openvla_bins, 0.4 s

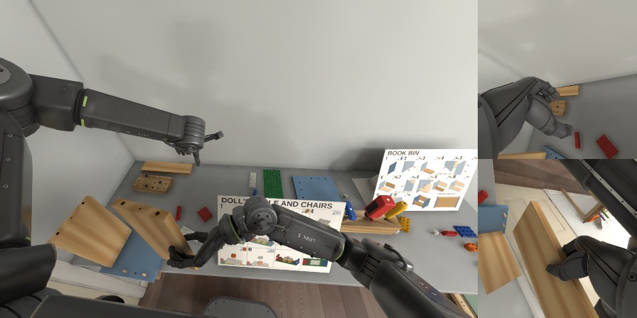R -142 195 402, -97 -13 19, -18 95 -26, 10, tips 21 36 104, 18 62 108, 3 54 107, -10 47 101, -23 70 92. L -158 -7 604, 0 68 74, 55 61 -57, 57, tips 13 -4 105, 18 -74 105, 3 -75 105, -11 -75 102, -24 -76 91. Base. Camera 1531, 0 -68 -73

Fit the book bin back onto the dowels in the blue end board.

128 128 128 128 128 128 0 128 128 128 128 128 128 128 128 128 128 128 128 128 128 128 128 128 128 128 128 128 181 128 128 128 128 128 128 128 128 128 128 128 128 128 128 128 114 195 147
